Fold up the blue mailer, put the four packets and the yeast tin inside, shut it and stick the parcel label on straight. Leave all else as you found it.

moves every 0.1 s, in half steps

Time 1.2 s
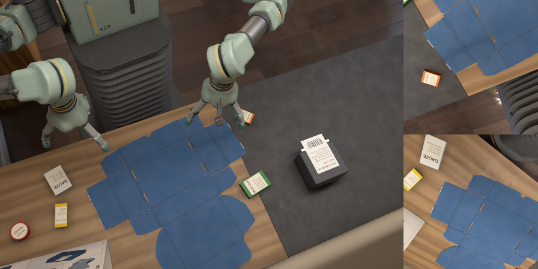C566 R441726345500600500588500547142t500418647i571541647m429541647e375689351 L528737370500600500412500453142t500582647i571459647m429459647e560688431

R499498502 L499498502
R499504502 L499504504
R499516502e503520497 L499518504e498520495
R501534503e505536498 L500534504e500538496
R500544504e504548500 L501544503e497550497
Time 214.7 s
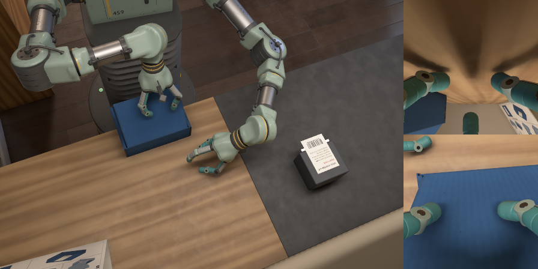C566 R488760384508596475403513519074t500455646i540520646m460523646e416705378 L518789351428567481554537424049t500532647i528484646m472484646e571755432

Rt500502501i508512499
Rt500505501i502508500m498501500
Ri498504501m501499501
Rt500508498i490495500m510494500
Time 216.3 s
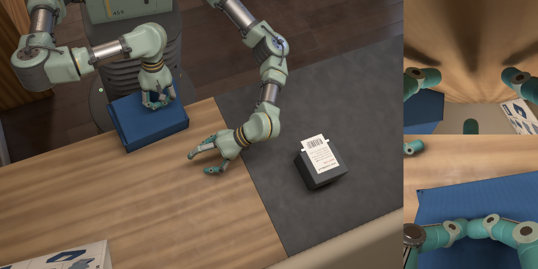C566 R487760384509596475403513519006t500491643i507499638m485509644e416705378 L522787354428567481554537424077t500548647i540477647m460477647e573754434

Rt500507496i502508504m511492494 L569432588509510491500t500526500i524486500m476486500
Rt500503498i506511506m507494497 L554422608517518480500
Rt499501499i509513507m504494498 L529420624524528473500t500510499
Rt499499500i508511506m501496499 L504420632531534466500
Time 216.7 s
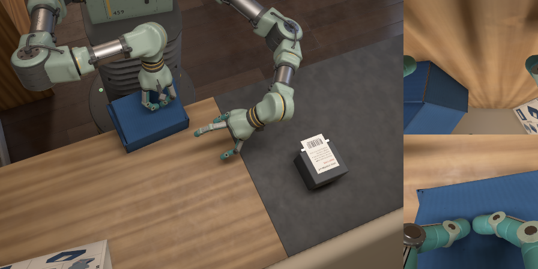C566 R487760385508596475403513519013t500490643i514505643m484509644e416705378 L530777369433574493551538423123t500569647i560465647m440465647e581745441

Rt500498502m500497500 L485422637536540461500
Rt500497502i502505501m500499500 L474428640539540457500
Rt500497502m500501501 L468436643541540458500
Rt500497502m500502501 L465458646541536458500
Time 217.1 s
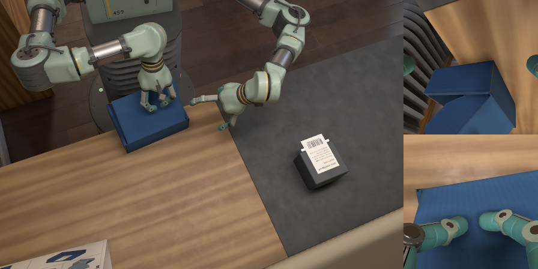C566 R487760385508597475403513519019t500488645i518509645m482510646e416705378 L528767390451585520543543421124t500570646i560465647m439465647e583732443

R498500502t500497501i501503501m500501500 L463482648539532459500
L463520646534524461500
Ri501503501m500499500 L463552638530514466500
Ri501502501m500499500 L464582626525506469500
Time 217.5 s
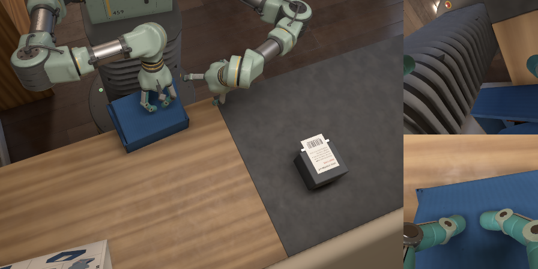C566 R487760385508597475403513519023t500485646i519509645m480512646e416705378 L523770412471587539543548424124t500570646i560465647m439465647e584727443

L464600618520498473500
Rm501499500 L463610610516490474500
Rt500499501 L456608604510482475500
L442590586502466474500
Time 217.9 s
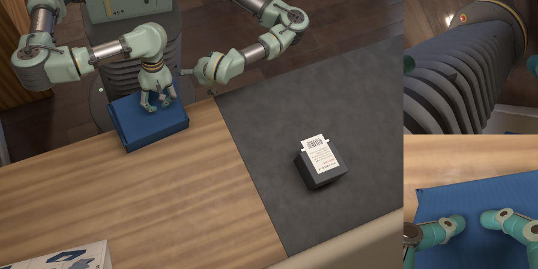C566 R487760385508597475403513519025t500485646i519509646m479512647e416705378 L518786428481587545554548430124t500570646i560465647m439465647e585736444

Ri500503500 L427566566492452472500
L418528536482440471500
L416498509474434474500
L419474489469434477500
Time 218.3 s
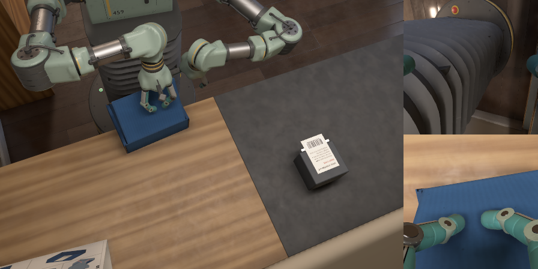C566 R487760385508597475403513519026t500484647i520509645m479513647e416705378 L507791433483593532577533446124t500570646i560465647m439465647e582745442

L424464480469436479500
L433462477470442483500
L443466479476450486500
L462474486483464491500
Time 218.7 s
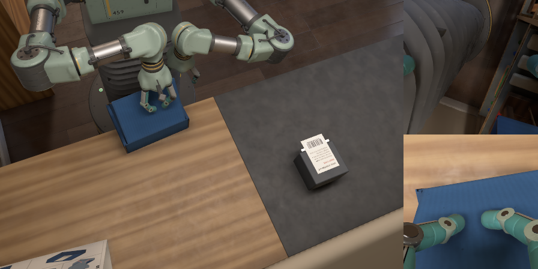C566 R487760385508597475403513519026t500484647i520509645m479512647e416705378 L497787430485598513593518467124t500570646i560465647m439465647e574745432

L477484492
Ri500502501
Rm502499499
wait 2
R498498502t500502499i497501500m503498499 L498498500500500498500
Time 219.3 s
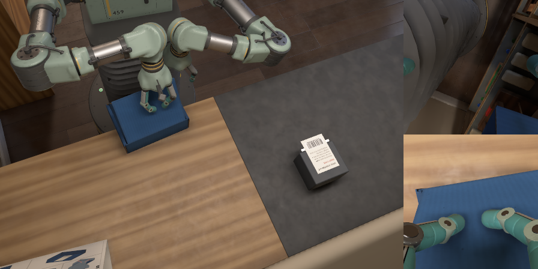C566 R487760385508597475403513519026t500484647i521510646m479512647e416705378 L496785429486599509595516473124t500570646i560465647m439465647e571744429

Rt500505497i493499497m508496497 L499500496
R497496504t500508496i489496496m512493495 L501500492
R495494505t500506497i490497496m510494496 L504498488
R495492507t500503499i494499498m506497498 L504498490
